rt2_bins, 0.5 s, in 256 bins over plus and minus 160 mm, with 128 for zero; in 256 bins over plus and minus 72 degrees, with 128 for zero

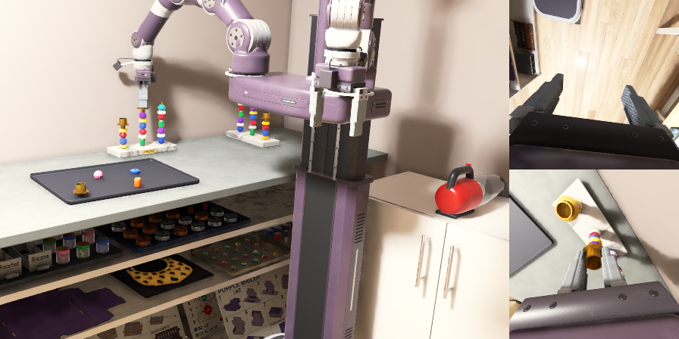R 104 -680 179, 0 1 -100, -47 -88 -1, 26. L 325 364 309, 0 0 -100, 0 100 0, 94. Base. Camera 1281 1111 534, -67 -69 -26, -72 69 5

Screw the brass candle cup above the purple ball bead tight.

0 128 128 128 128 128 128 156 128 128 128 128 128 128 0 128 128 128
